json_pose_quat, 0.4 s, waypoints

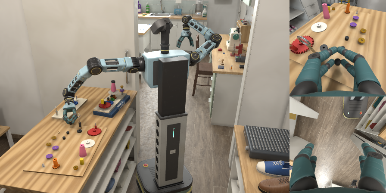R 392 -329 397, 0 0 -100, 0 100 0, 112, tips 19 -66 131, 19 66 131, -19 66 131, -19 -66 131. L -38 714 70, -81 7 -58, 9 100 0, 0, tips 19 5 131, 19 -8 131, -19 -15 131, -19 15 131. Base. Camera -1632 689 979, 86 -27 -43, -31 -95 -1
{"right": {"position": [0.392, -0.329, 0.397], "rotation": [0.001, 0.000, -1.000, 0.001], "gripper": 0.112, "thumb": [0.019, -0.066, 0.131], "index": [0.019, 0.066, 0.131], "middle": [-0.019, 0.066, 0.131], "ring": [-0.019, -0.066, 0.131]}, "left": {"position": [-0.038, 0.714, 0.070], "rotation": [0.460, -0.039, -0.887, -0.020], "gripper": 0.000, "thumb": [0.019, 0.005, 0.131], "index": [0.019, -0.008, 0.131], "middle": [-0.019, -0.015, 0.131], "ring": [-0.019, 0.015, 0.131]}, "base": [0.000, 0.000, 0.000]}

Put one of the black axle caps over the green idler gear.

{"left": {"position": [0.097, 0.676, 0.119], "rotation": [0.453, -0.153, -0.875, -0.079], "thumb": [0.019, 0.003, 0.130], "index": [0.019, -0.003, 0.128], "middle": [-0.019, -0.010, 0.129], "ring": [-0.019, 0.010, 0.129]}}
